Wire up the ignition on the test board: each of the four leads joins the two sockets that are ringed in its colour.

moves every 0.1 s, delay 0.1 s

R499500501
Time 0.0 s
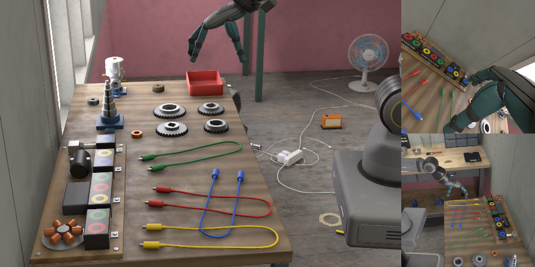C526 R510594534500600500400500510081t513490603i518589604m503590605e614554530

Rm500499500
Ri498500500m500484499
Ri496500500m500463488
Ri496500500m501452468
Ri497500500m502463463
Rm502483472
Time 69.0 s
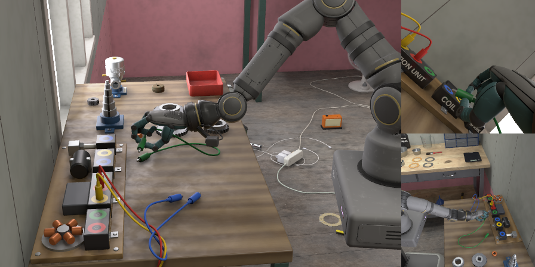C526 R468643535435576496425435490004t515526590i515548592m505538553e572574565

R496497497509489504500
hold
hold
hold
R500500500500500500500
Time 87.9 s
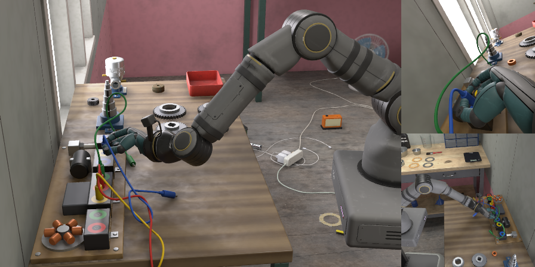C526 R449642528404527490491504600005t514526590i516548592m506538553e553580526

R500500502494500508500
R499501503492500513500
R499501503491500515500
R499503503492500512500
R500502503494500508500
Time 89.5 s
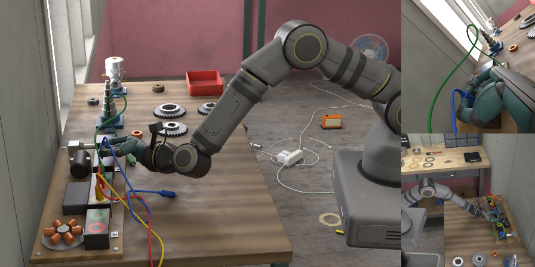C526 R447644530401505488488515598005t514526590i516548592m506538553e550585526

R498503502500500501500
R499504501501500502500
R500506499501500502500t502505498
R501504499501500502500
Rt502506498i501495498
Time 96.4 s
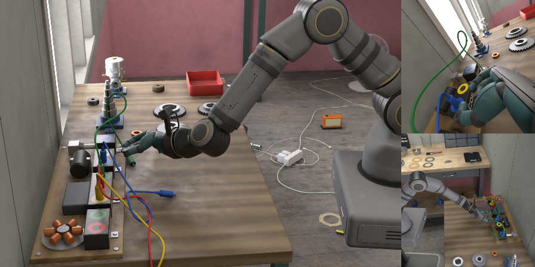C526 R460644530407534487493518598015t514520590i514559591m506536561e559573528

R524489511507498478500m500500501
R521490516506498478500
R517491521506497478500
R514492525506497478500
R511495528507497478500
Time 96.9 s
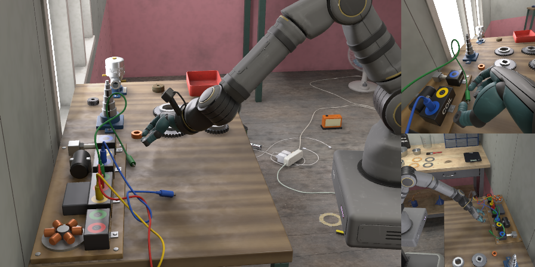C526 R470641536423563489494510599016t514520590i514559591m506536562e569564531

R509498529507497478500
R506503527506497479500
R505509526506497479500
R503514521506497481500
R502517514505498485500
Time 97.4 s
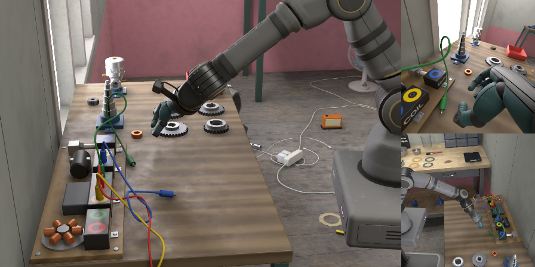C526 R474642548448585493492503600016t514520590i514559591m506536562e571563535

R501516508503499490500
hold
R500504502501500498500
hold
hold
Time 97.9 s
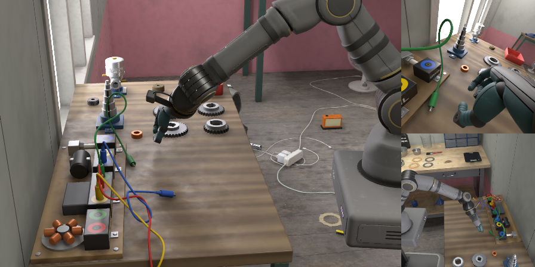C526 R475647551458591496491500600016t514520590i514559591m506536562e567566537

hold
R495502499501497499500t499495500i499504500
R491505498501494498500
R485510497503490496500
R482512498504487494500i500502500
R479515497505484493500
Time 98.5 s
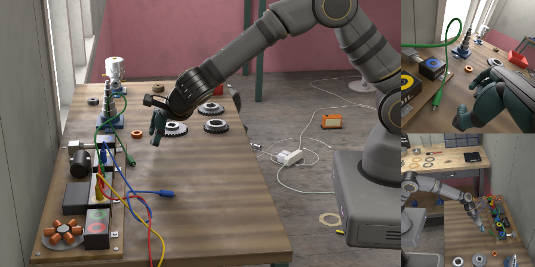C526 R473649550460591495486499599021t513516590i514562591m506536562e565568537

R479515497505483492500
R481516497504483493500
R483515498504485494500
R486515498503489496500
R490514499502493497500
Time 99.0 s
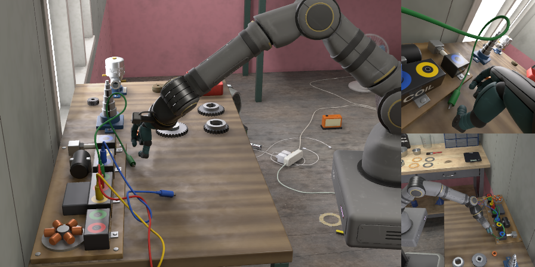C526 R465655549472596494463495593023t513515590i514564591m506536562e558575539

R494512499
R497509500
R499506500
hold
hold
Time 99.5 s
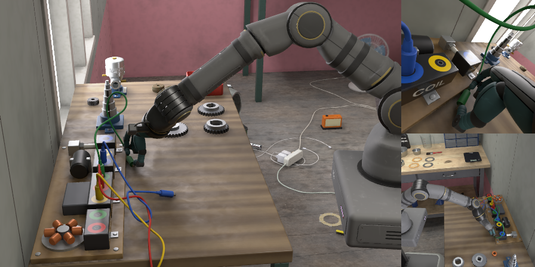C526 R461661548475597494455494589023t513515590i514564591m506536562e555579539

Rt501502500i500497500
Rt501505500i500495500
hold
Ri500495500
Rt500502500i500495500
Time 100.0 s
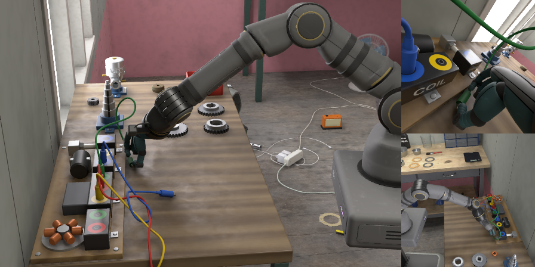C526 R461661548475597494455494589017t514518590i514560591m506536562e554579539

Rt500502500
Rt500497500i501495500
Rt500500499i500499499
Rt500503499i500497499m500500498
Rt500505499i500499499m500500497
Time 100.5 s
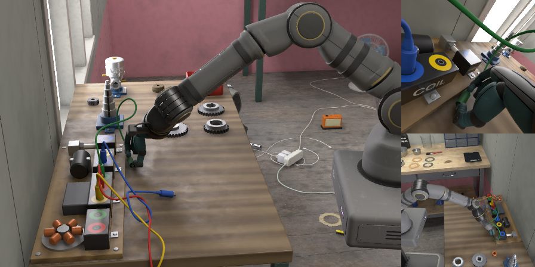C526 R461661548475597494455494589015t514518591i515555591m506536562e554579539

Rt500505499i500497499
Rt500505498i501495498m500500497
Ri501494498m500500497
Rt500505498i501493498
Rm500500497
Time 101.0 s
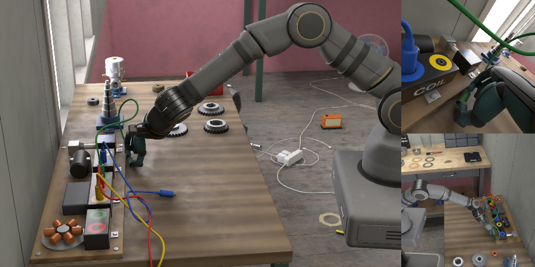C526 R461661548475597494455494589014t514520591i514557591m506536558e554579539

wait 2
R502498501i501493497m500500498
R506495501
R513493501500498500500
R519493500500495500500m500501499
R524495501500488500500
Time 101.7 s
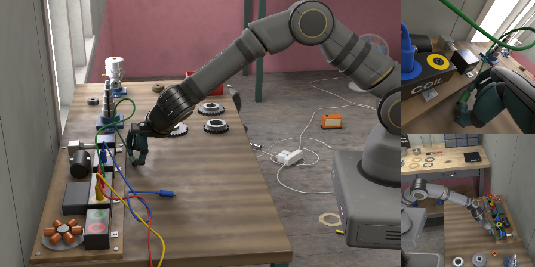C526 R463660548475597494455494589014t514520591i514556592m506537554e556577539

R525496501500483500500
R527497501500479500500
R528498500500477500500
R528499501500476500500
R528500501500476500500
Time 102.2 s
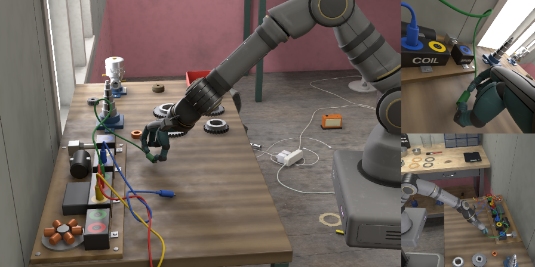C526 R474658548477597488434494575014t514520591i514556592m506537553e566567541

R528502500500477499500
R528503500499477499500
R527505500499479499500
R524506501499481499500
R519506501500487500500
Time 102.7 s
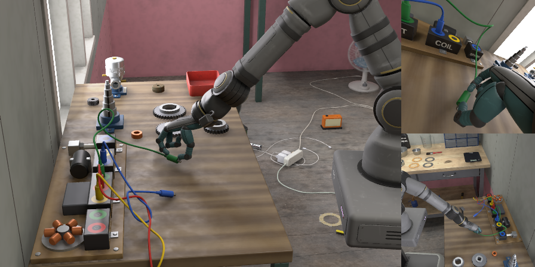C526 R487659548483597481412494548014t514520591i514556592m506537553e576562545

R513505500500492500500t501504498i501495498m500500499
R507504500t500501499i500498499m500500499
R503502500t500499500i500501500m500500501
Rt499498500i500501500m500500501
Rt499497500i500502500
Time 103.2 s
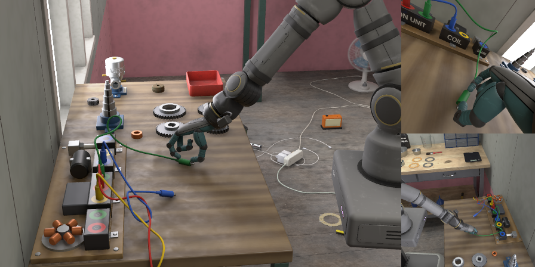C526 R492661548486597479407494536014t514521590i514557592m506537553e580563553

Rt499497500i499503500
Rt499496500i499505500
Ri499505500
Ri500503500
Rt500498500
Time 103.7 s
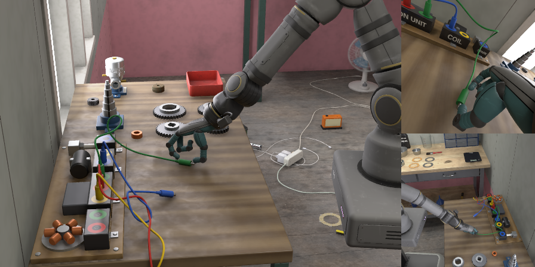C526 R493661547486597478407494536021t513516590i514562592m506537554e580563554

R500499500i500499500
R500494500
R500488500
R500481501t500501500i500501500m500499502
R500476501t501503500i501497500m500499509
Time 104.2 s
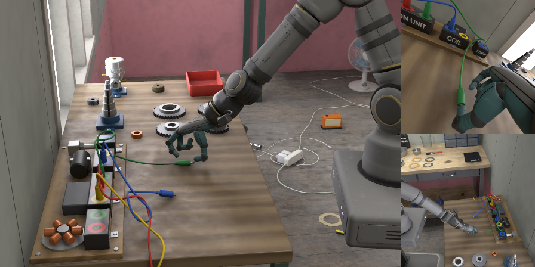C526 R493660547486597478407494536023t513514591i514562592m506537554e581562552

R499474500t501505500i500497500
R499476500i500497500
R500484500t500501500
R500492501t500503499i501496498m500500498
Rt500501500i500499500m499500500
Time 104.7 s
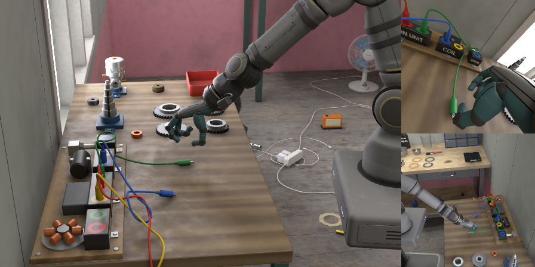C526 R493650547486597479407494536017t514518591i514559592m506536562e585557541

Ri500498500
Ri499502501m500500501
Ri500502500
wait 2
R500501500
hold
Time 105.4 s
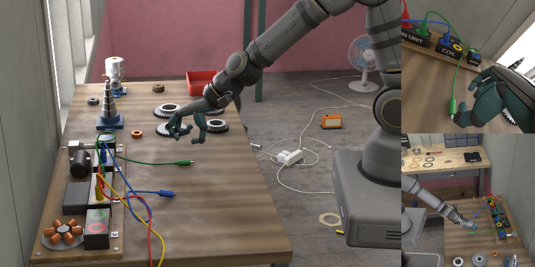C526 R493649548486597479407494536016t514519591i514559591m505536562e585557540

hold
hold
R499501500501503498500
R499501499501505495500
R498500498502507494500
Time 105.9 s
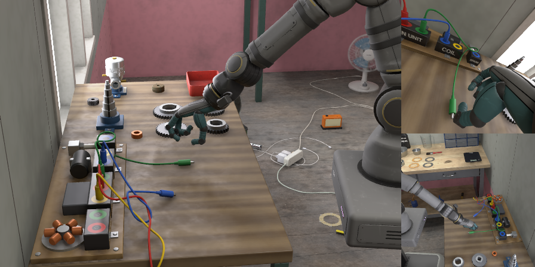C526 R493650548486597479407495537016t514519591i514560591m505536562e584557539

R498499499502510492500
R498500500503513490500e490505466
R498500500504515488500
R498500501506517487500
R498499500507518487500
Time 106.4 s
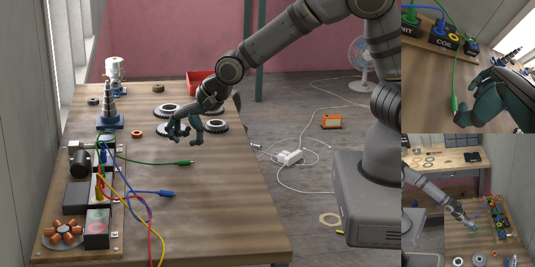C526 R492650547498599484415507553016t514519591i514560591m505536562e580559526

R498499500507518487500
R498499499507518487500
R498501499507518488500
R498501499508518488500
R498501499508518488500
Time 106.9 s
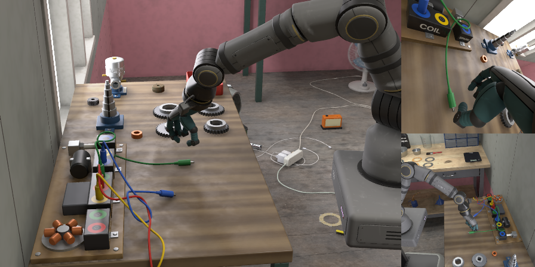C526 R492650547514599493435515575016t514519591i514560591m505536562e573566511

R498501499509518488500
R498502499509518489500
R498502499509518489500
R499501500510518489500
R499501500510518490500
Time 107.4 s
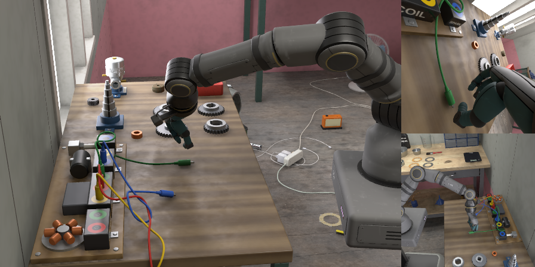C526 R492651546530595500461513591016t514519591i514560591m505536562e563577504

R499502500511517490500
R499502500510515491500
R499502500509513492500
R500502500506509494500
hold
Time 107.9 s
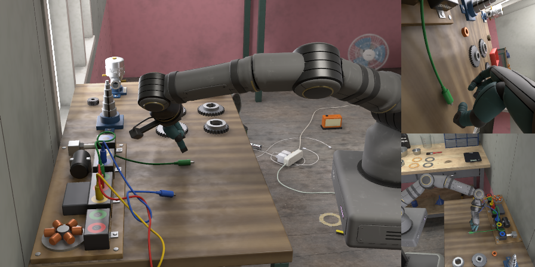C526 R492651546544590505485501599016t514519591i514560591m505536562e554591503

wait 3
R500499501
hold
R500498502
hold
hold
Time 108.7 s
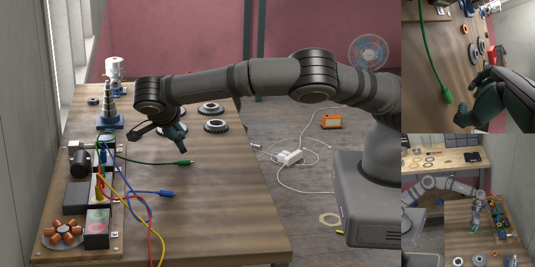C526 R492651546546589506487500599016t514519591i514560591m505536562e552593504

hold
hold
Re500496504
Re500490511
Re499486517
Re499485521
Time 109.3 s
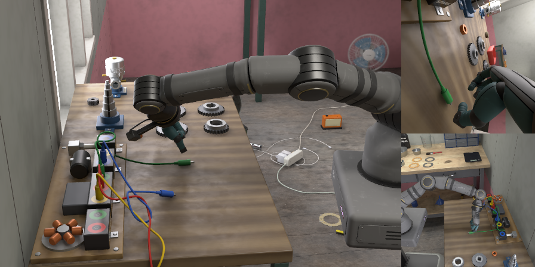C526 R492651546546589506487500599016t514519591i514560591m505536562e552592506

Re499486522
Re499488522
Re499490522
Re498492523
Re498494522
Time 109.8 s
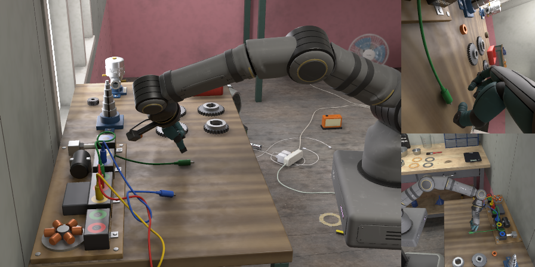C526 R492651546546589506487500599016t514519591i514560591m505536562e552586515

hold
hold
hold
hold
R500506501
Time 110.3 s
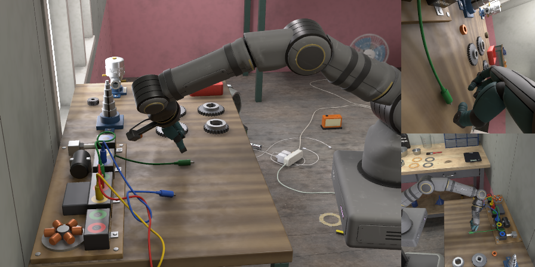C526 R492651546546589506487500599016t514519591i514560591m505536562e551585520

R500512501500501500500
R500519501
R500521501500501499500
R501521501
R501519501t500503500i500498500
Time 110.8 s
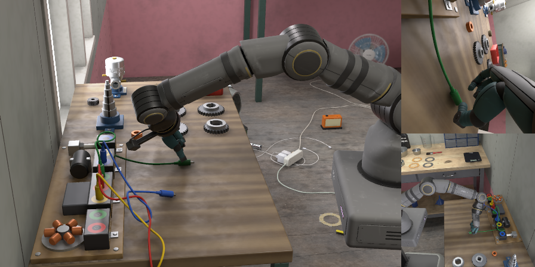C526 R492657547546589505488500599016t514519591i514560591m505536562e550587520

R500514501t501505500i500495500
R500510501
Ri501495500
Rt500502500i500495500
hold
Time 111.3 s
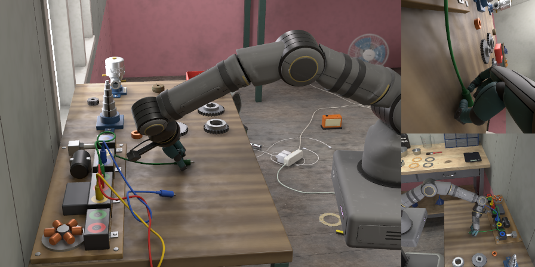C526 R492663547547588505488500599009t515524591i515554591m505536562e548590520

R500500500t500502500i500495500
Rt500502500i500495500
Rt500503500
Rt500500499i500499499
Rt501504497i501496497m500500498
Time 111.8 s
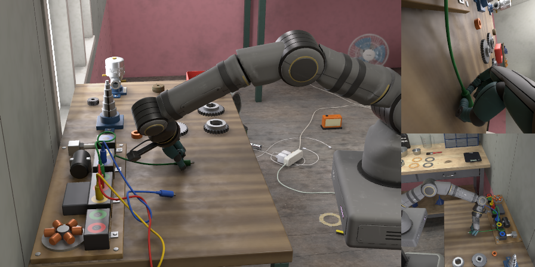C526 R492663547547588505488500599004t514526591i515549592m505536562e548590520

Rt501508496i502492495m500500497
Rt501509496
Rt501509497i502491496m500500497
Rt500506498i500493497m500500497
R501500501t500503499i499496498
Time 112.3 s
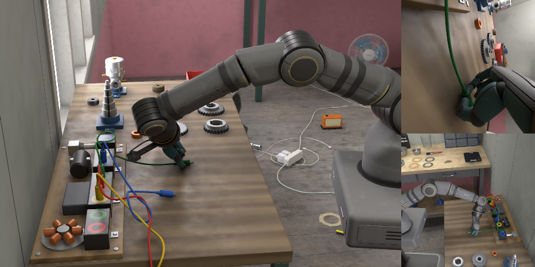C526 R492663547547588505488500599003t515527590i517548591m505536558e548590520

Rm500500497
Ri501496498
Rm500500497
R500500500
hold
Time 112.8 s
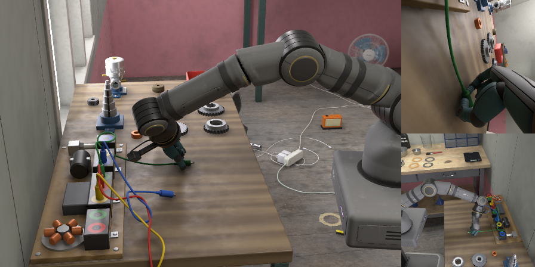C526 R492663547547588505488500599004t514526590i516548591m505537554e548590520

R500496500
R500487500m500501499
R500475500501500501500
R500464499501500504500
R499456498502499508500
R499452496504499514500
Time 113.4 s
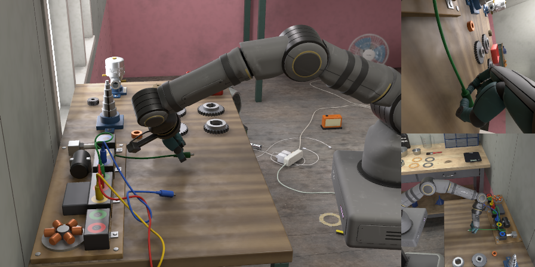C526 R492656546545589506489499599004t514526590i516548591m505537553e550586520

R498451493505499519500
R497452490505499522500
R495454487504498523500
R494456483503498523500
R492460478502498523500
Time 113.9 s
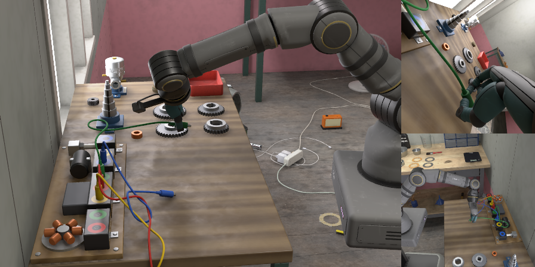C526 R490635543519597512488490599004t514526590i516548591m505537553e563572517

R489465473501499523500
R486472468501499523500
R484479463500498523500
R483487459499498523500
R483494458498497524500e506499491
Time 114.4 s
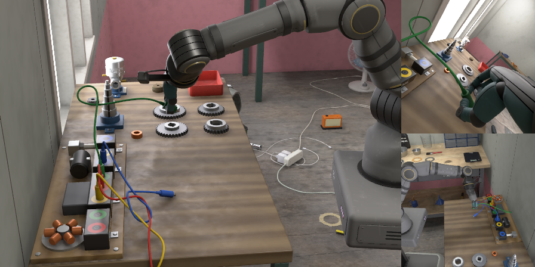C526 R484621530484598515490484598004t514526590i516548591m505537553e572565514

R482500457497497524500
R482504458497497523500
R482508458496497523500
R482512458495496523500
R482515459494496523500
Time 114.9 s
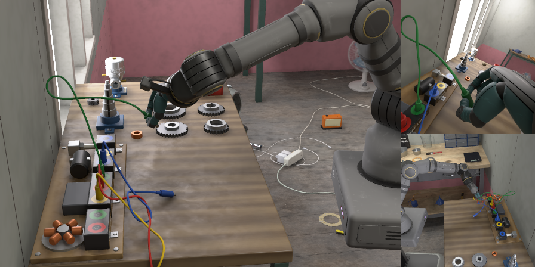C526 R474620511450586510492484598004t514526590i516548591m505537553e573567509

R482516460493495522500
R481518461492495522500
R481521462492495522500e497520472
R482525468492495520500e506531455
R484522472493495517500t502504499e517541443
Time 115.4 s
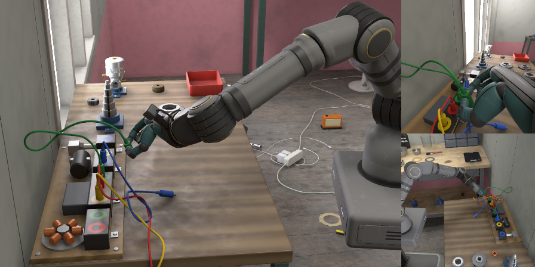C526 R465627493424565498490491599004t514526590i516548591m505537553e572573499

R486516475493495516500t502506498i501494497e522550442
R486513475494495515500e518555452
R484517477494495514500t501507497i501493496e509558464
R483520480495496511500t500508497i501492496e501553477
R485520485t501509496i502491495e495542488
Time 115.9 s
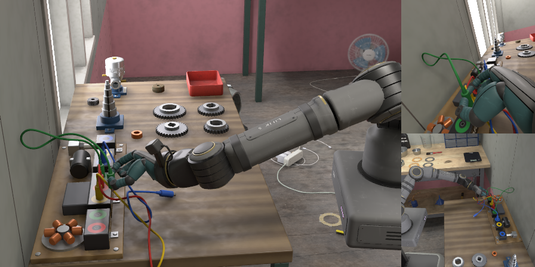C526 R458636481411544487484498599004t516527590i515548591m505537553e578594477

R490516491e494528495
Rt500506498i501494497
Rt499504498i499495498
hold
Ri501495498
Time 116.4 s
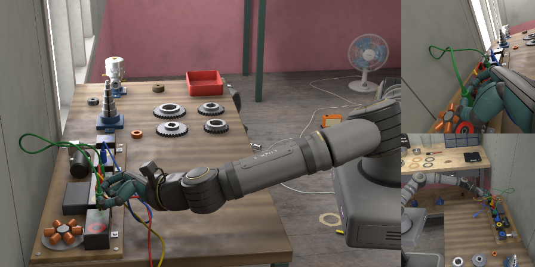C526 R454642476409539484482500598004t515527590i516548591m505537553e576606474

hold
R499501503
R498503506
R497505508
R496506507e499510499
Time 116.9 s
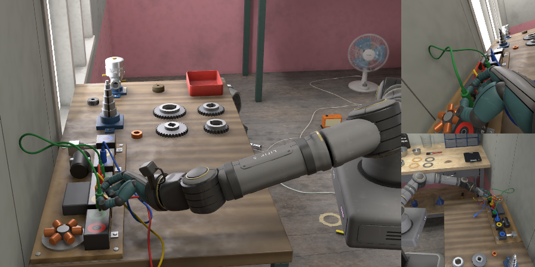C526 R454642477409539484482500598004t515526590i516548592m505537553e576606474

R496506506
R497505504
R497504504
R497503503501500500500
R498504502503500499500e499510499
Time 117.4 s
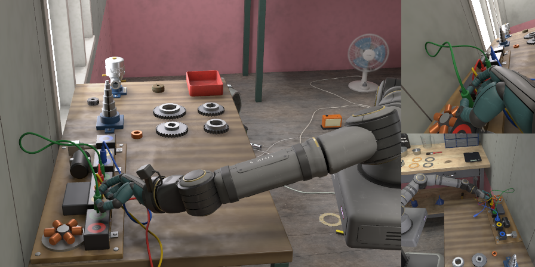C526 R452645479409539484482500598004t515526590i516548592m505537553e575609474

R499505500506499498500
R500505498506499498500
Rt500506498i500494497
Rt500507498i501494497
Rt500508497i501493496
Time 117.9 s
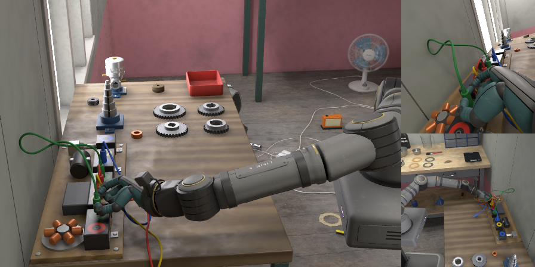C526 R452646478410542486482494598004t515526590i516548592m505537553e575613474

R499502501500500500500t500509497i501492496
Rt500510496i501491495
Rt500511496i502490495
hold
R500503500t501515492i503486491
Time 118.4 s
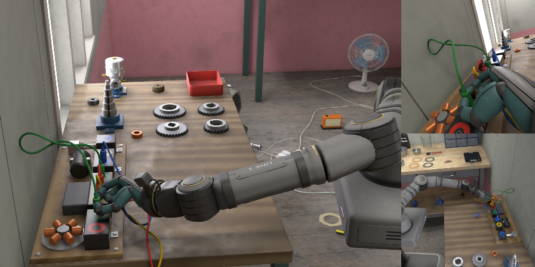C526 R452646478410542486482493598003t515527590i515548591m505537553e575613474

R499505500t502518490i504483489
R499507499i504483488e499510499
R499509499
R500510498t501518490
R499511498
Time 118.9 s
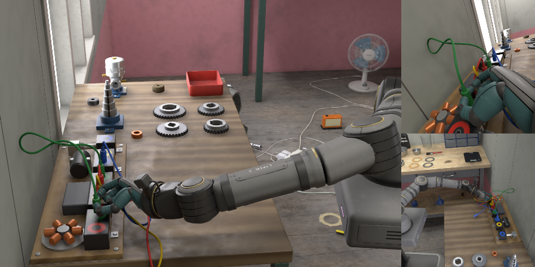C526 R452647478410541486482493598002t517528590i515548592m505537553e574615474

R499511498e501509500
Re500510499
hold
hold
hold
